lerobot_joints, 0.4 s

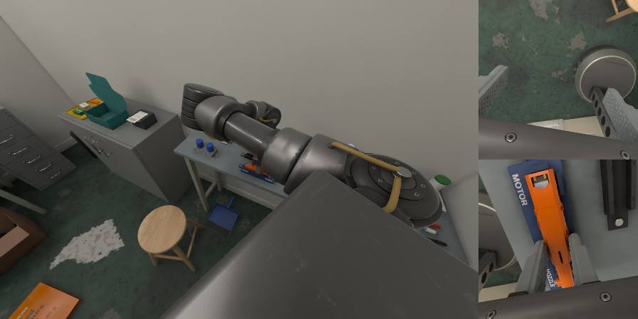R joints 90 -10 115 116 67 -11 -37, 395 -426 887, 0 -1 -100, 39 -92 1, 25. L joints -8 126 8 115 -71 31 125, 371 524 1171, 0 0 -100, 0 -100 0, 110. Torso joints 791. Base. Head -41 49. Camera 107 -48 1484, 50 -43 -75, -65 -76 0
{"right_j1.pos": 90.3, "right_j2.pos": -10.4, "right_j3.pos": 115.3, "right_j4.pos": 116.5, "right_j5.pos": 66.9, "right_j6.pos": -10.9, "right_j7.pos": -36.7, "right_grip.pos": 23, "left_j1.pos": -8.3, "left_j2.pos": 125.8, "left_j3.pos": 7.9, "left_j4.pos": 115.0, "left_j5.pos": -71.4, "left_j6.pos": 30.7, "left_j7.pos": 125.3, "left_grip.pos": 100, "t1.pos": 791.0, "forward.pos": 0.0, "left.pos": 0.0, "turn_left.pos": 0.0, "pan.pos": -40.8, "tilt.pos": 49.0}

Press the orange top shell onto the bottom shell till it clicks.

{"right_j1.pos": 88.4, "right_j2.pos": -9.9, "right_j3.pos": 116.3, "right_j4.pos": 114.1, "right_j5.pos": 66.3, "right_j6.pos": -11.7, "right_j7.pos": -35.0, "right_grip.pos": 13, "left_j1.pos": -9.1, "left_j2.pos": 126.5, "left_j3.pos": 8.6, "left_j4.pos": 114.8, "left_j5.pos": -71.1, "left_j6.pos": 31.1, "left_j7.pos": 125.8, "left_grip.pos": 100, "t1.pos": 789.8, "forward.pos": -0.2, "left.pos": 0.0, "turn_left.pos": 0.0, "pan.pos": -40.7, "tilt.pos": 49.0}
